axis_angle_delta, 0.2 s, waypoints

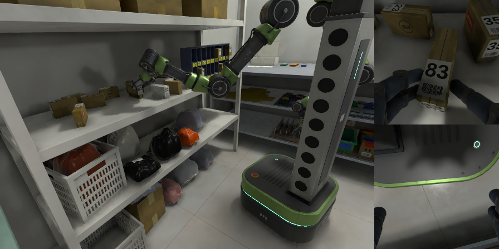R 32 -218 446, 0 0 -100, 100 0 0, 126, tips 0 -75 146, 12 74 147, -12 74 147. L 606 663 880, 68 33 -65, 31 -94 -16, 31, tips 0 25 145, 12 -24 146, -12 -24 146. Base. Camera -399 1067 1114, 74 -53 -41, -61 -79 -6

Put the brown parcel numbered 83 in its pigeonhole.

right position: 0.0 0.0 0.0; rotation: -0.18 -0.66 -0.73 0.2
left position: 0.0 0.0 0.0; gripper: 2.9; thumb: 0.0 -0.1 0.0; index: 0.0 0.1 0.0; middle: 0.0 0.1 0.0
base: 0.0 0.0 -0.1
